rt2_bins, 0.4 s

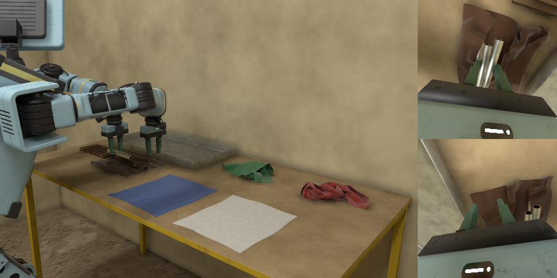R 619 -109 870, 0 0 -100, -100 0 0, 43. L 522 29 869, 0 0 -100, 100 1 0, 32. Base. Camera -471 -1357 1366, 73 63 -26, 65 -76 1

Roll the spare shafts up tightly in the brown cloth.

0 128 128 128 128 128 128 154 106 126 123 128 128 128 193 128 128 128
